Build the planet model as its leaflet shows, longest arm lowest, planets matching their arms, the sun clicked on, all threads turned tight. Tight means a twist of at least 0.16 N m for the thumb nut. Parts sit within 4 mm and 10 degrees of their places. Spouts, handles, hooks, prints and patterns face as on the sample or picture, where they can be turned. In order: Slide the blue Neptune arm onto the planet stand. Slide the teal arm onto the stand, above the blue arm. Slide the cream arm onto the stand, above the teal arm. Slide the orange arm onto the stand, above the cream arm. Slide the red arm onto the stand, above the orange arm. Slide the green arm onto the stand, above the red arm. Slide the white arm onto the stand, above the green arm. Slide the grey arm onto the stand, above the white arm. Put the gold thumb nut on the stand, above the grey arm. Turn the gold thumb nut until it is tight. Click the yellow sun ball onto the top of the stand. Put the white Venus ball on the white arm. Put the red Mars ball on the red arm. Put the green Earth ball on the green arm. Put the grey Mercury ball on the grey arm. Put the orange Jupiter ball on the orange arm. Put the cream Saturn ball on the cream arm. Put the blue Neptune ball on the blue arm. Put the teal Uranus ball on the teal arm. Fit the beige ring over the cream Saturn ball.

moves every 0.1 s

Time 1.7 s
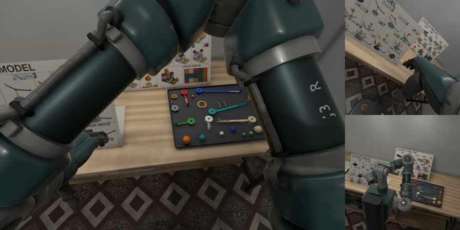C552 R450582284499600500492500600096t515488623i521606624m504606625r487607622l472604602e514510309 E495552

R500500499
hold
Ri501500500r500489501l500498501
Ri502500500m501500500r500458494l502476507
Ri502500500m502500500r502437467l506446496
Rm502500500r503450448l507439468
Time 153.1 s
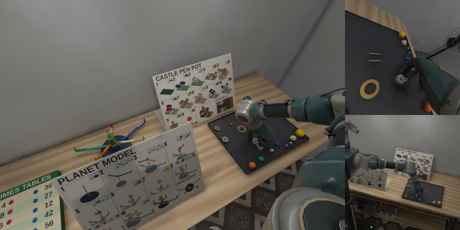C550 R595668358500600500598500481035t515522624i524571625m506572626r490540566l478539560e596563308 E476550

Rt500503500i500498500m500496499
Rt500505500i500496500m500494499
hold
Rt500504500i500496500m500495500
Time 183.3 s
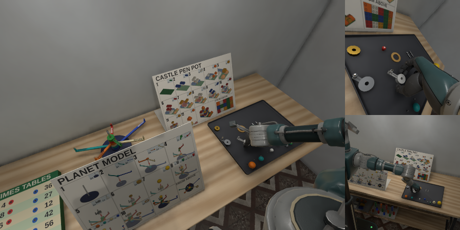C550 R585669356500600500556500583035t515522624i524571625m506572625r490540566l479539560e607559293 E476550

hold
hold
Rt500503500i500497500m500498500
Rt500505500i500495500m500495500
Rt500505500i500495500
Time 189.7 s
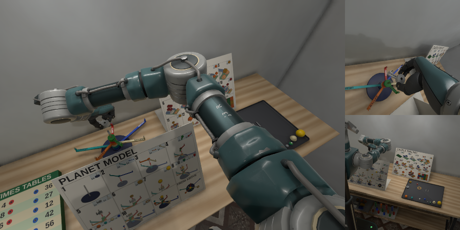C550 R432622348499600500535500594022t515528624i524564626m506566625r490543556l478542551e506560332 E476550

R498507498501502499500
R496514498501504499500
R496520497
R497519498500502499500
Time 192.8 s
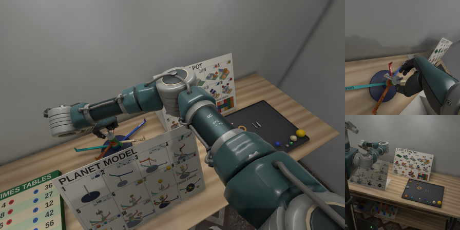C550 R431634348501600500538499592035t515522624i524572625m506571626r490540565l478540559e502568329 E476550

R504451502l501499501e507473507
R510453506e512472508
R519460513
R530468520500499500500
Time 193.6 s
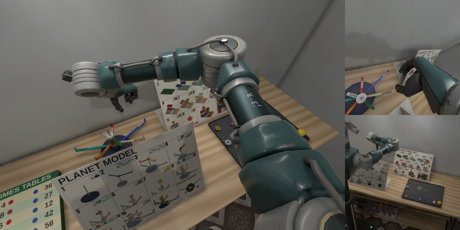C550 R454611362500600501536499593035t515522624i524572625m506571626r490540566l479539560e525553337 E476550

R554502518e555499501
R555505514500499500500e555500498
R556507511499499500500e555502494
R556508508e555502490
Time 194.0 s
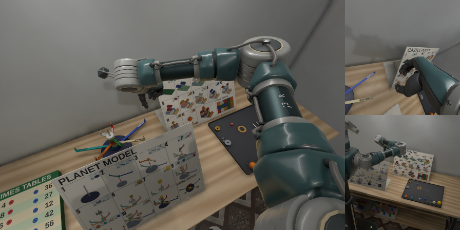C550 R477613368500600500534500594035t515522624i524572625m506571626r490540566l479539560e548553336 E476550

R556510505500499500500e555504486
R556511501e553503483
R555512499500499500500e553504479
R555513497e551502476
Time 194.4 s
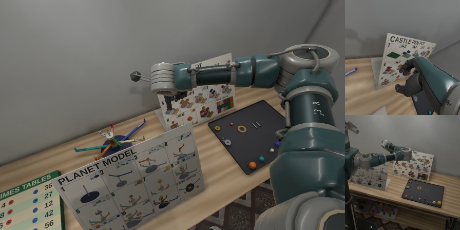C550 R499618370500600500533500594035t515522624i524572625m506571626r490540566l479539560e569554329 E476550

R555515495499499500500
R554516493500499500500
R554517490
R553518489500499500500
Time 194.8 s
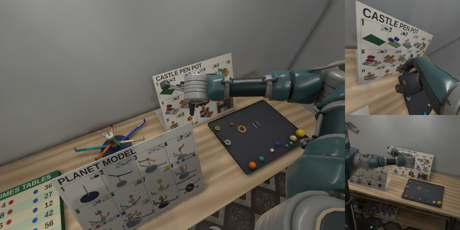C550 R521624367500600500532500595035t515522624i524572625m506571626r490540566l479539560e587556317 E476550

R553519487
R552520486
R551522485
R549525484
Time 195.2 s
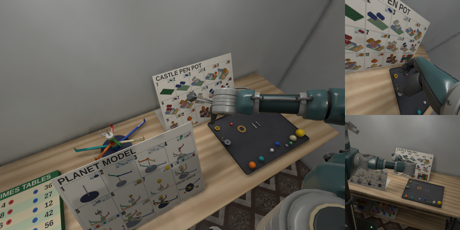C550 R541633363500600500531500595035t515522624i524572625m506571626r490540566l479539560e602557302 E476550

R547528484
R544532484500499500500
R537536486
R527540488
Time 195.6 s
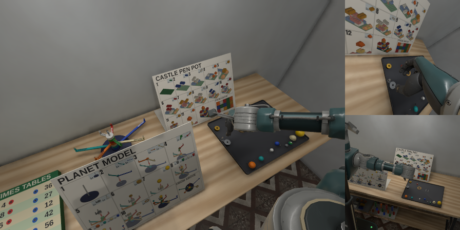C550 R558647357500600500530500595035t515522624i524572625m506571626r490540566l479539560e608556291 E476550

R516537492
R506529496
R501518498
R499508499
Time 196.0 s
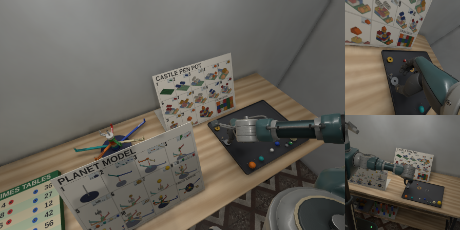C550 R561658356500600500530500595035t515522624i524572625m506571626r490540566l479539560e607558293 E476550

hold
hold
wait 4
R500505499
R500511499
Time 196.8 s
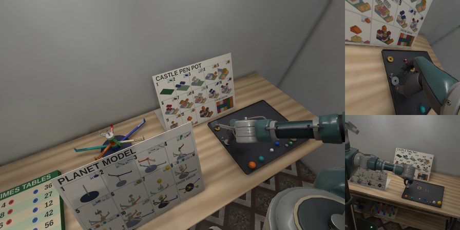C550 R561659356500600500530500595035t515522624i524572625m506571626r490540566l479539560e607558294 E476550

R500516498
R499517498
R499515498e493504511
R499511499
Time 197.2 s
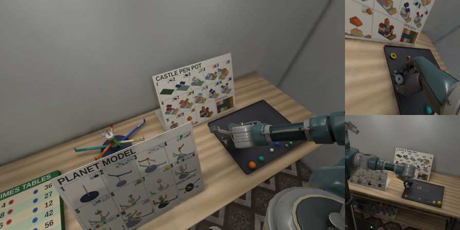C550 R561666356500600500530500595035t515522624i524572625m506571626r490540566l479539560e604560297 E476550

hold
hold
hold
Rt500503500i500497500m500496500
Rt500505500i500495500m500494500
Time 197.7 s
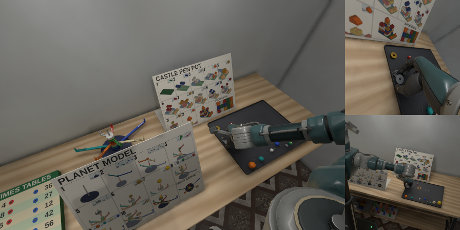C550 R561667356500600500530500595034t515522624i524571625m506571626r490540566l479539560e604561298 E476550

Rt500505500i500495500m500494500
Rt500505500i500495500m500495500
Rt500504500i500496500
Rt500503499i500499500m500497499l500500499
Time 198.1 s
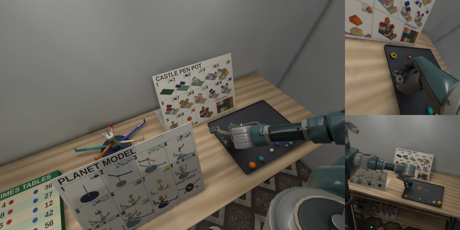C550 R561667356500600500530500595022t515527625i524565626m506565626r490540566l479539560e604561298 E476550

Rt500505498i499499499m500497498r500500497l500500498
Rt500505498i499499499m500496498l501500497
R500500499t500506499i500497500m500496499r500500497
R501500500i500498500m500496499r500500497l501500497
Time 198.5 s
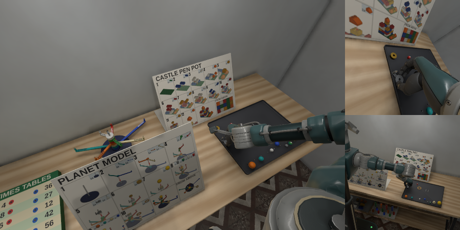C550 R561666356500600500530500595016t515532623i523563625m506563625r490540563l479539557e604561298 E476550

R503500500r500500497
R507501502t500503499i500498499l500500498
R510501503t500504499m500496499r500501498l500501498
R511501503t500506498i500498499m500496498r500501498
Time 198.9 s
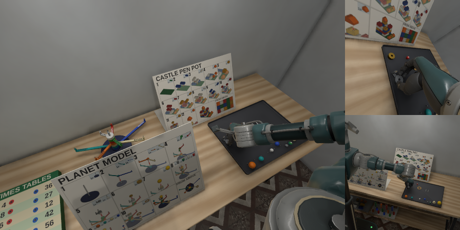C550 R564666357500600500530500595015t516532623i523561624m506562625r490540560l479539554e605560298 E476550

R509501502t500507498m500495498r500501498l500501498
Rr500501498
R503501499l500501498
Rr499501498
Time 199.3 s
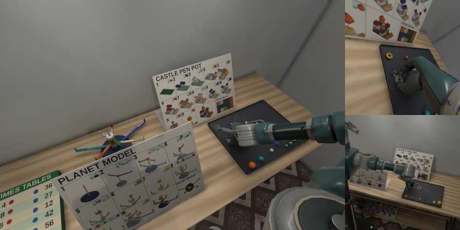C550 R565666358500600500530500595014t516532623i523561624m507563625r490541557l479541552e605560297 E476550

R501501499l500501499
Rr499501499l500501499
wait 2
Rt500505499m499496499l500500501
Rt500499500i500505501m499501499r501498502l501499503
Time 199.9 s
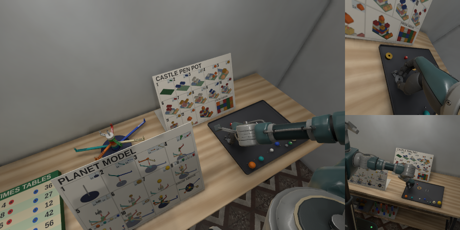C550 R565666358500600500530500595014t516533623i523561624m506563625r490542556l478542551e605560297 E476550

Rt500492501i500510502m500507500r500499505l501498507
Rt499489501i500511501m500509500r500499509l500498505
Rt499487502
Rt499489501l500500502
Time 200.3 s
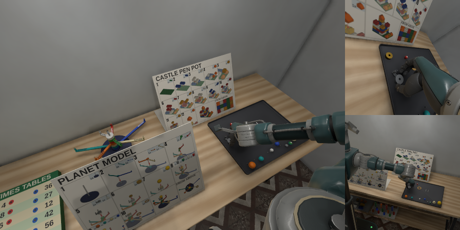C550 R565667358500600500530500595035t515522624i523572625m506571625r490540565l478539557e605560297 E476550

Rt500497500
Rt500501500l501500502
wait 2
R499502498
R498506498
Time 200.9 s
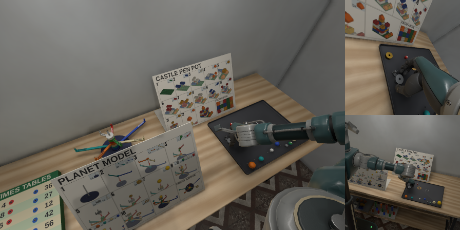C550 R565667358500600500530500595036t515521625i523572625m506572625r490541566l479539559e605560297 E476550

R498507497
R498504498
hold
hold
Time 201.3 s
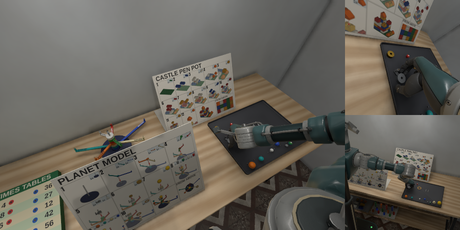C550 R565669357500600500530500595035t514521625i523572625m506572625r490541566l479539559e604561298 E476550

Rt501500500
Rt501503500i500499500m500498500
Rt501506500i500497500m500495500
hold
Rt500506500i500497501m500495500
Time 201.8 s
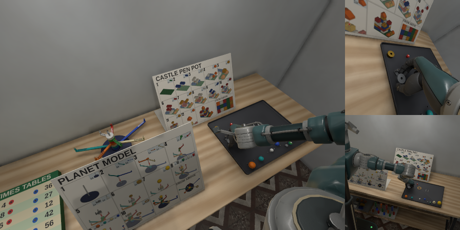C550 R565669357500600500530500595028t515526625i523570625m506568625r490541566l479539559e604561298 E476550

Rt500505500i500497501m500495500
Rt500503500i500496500m501500500
R500500499t500500499i500494500m500501500
Ri500493499
Rt500506499i500498499m500497499
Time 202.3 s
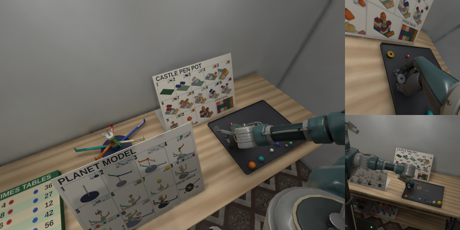C550 R565669358500600500530500595026t515525625i524565626m506568626r490541566l479539559e604561298 E476550

Rt501514497i500496498m500494498r500500498l500500499
Rt501517496i499496498m500493497r500500497l501500497
Rt501512497i499495499m500494498
Rt501513497i499494499m500493498r500500497l501501497
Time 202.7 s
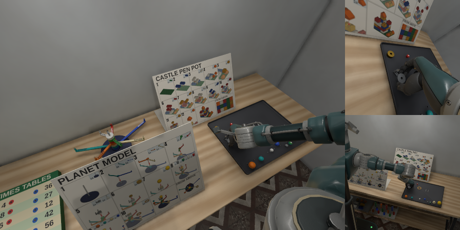C550 R565669357500600500530500595023t515528624i524566625m506566625r490541563l479539557e604561298 E476550

Rr500500497
Rl500500498
Rt502514496i499493498r500500497l500500498
Rl500500498
Rr500501497l500501498
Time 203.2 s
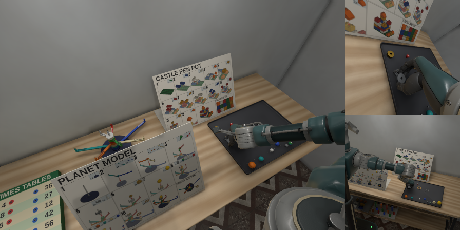C550 R565669358500600500530500595023t515528624i524566625m507566625r490540559l479540553e604561298 E476550

Rt502515496m499492497l500501498
R499498499r500501498
R499490499r500501498l500501499
R498479500t502516496i498492498
R494464501500498500500r500501499
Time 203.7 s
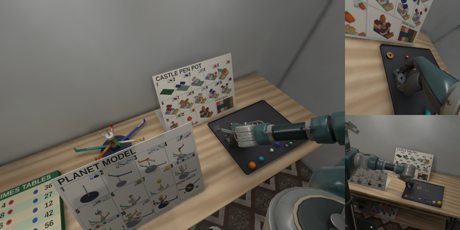C550 R565666357500600500530500595022t515529624i524566625m506566625r490542556l478542551e605560296 E476550

R488453503500496500500t502517495m500492497
R477449507500492500500t502518495i499491498
R467452510500489500500i499491497
R459458513500486500500
